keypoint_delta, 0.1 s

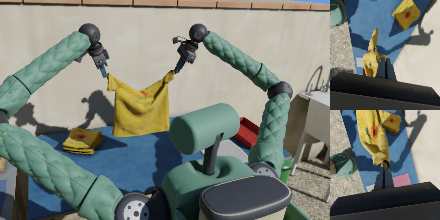R 84 396 1368, -40 91 12, -34 -27 90, 3. L -257 396 1233, 19 91 38, -42 -27 86, 3. Base. Camera 1736, 2 41 91, 100 -5 0

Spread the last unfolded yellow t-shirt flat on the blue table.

R503500500498499505501501497 L503499501501502495497499503 B498452500
